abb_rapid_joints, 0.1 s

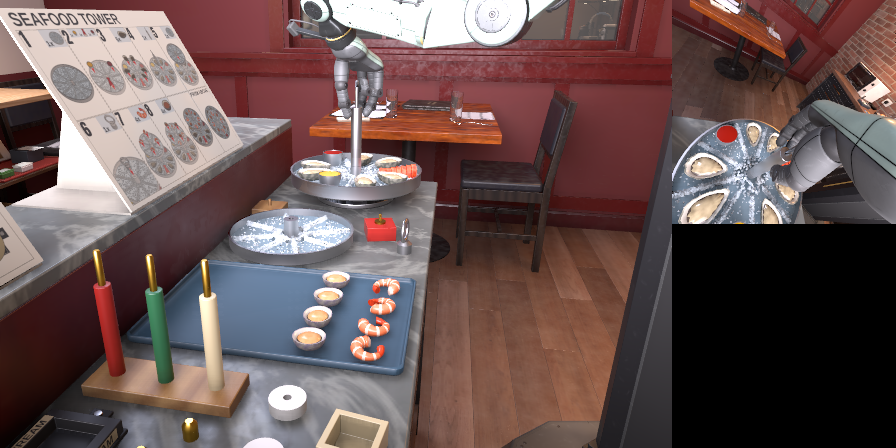R joints 59 43 58 -38 -108 94, 306 -606 209, 0 0 -100, -96 -29 0, 32, tips 19 31 148, 31 82 150, 8 82 150, -13 48 79. Torso joints 782. Base. Camera 959 430 404, -47 -81 -36, -86 50 0
MoveAbsJ [58.6,43.2,58.4,-37.5,-108.1,94.5], vmax, fine, tool0;
g_MoveTo 32.1;
Set_thumb [19.0,30.7,148.2];
Set_index [30.7,81.6,149.8];
Set_middle [8.1,82.1,149.8];
Set_ring [-13.3,48.5,79.2];
Set_torso [782.4];
Set_base [0.0,0.0,0.0];

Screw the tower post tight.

MoveAbsJ [58.5,36.7,70.3,-38.3,-102.3,78.3], vmax, fine, tool0;
g_MoveTo 32.2;
Set_thumb [18.5,31.0,148.2];
Set_index [30.7,80.9,149.8];
Set_middle [8.2,82.1,149.9];
Set_ring [-13.3,48.5,79.4];
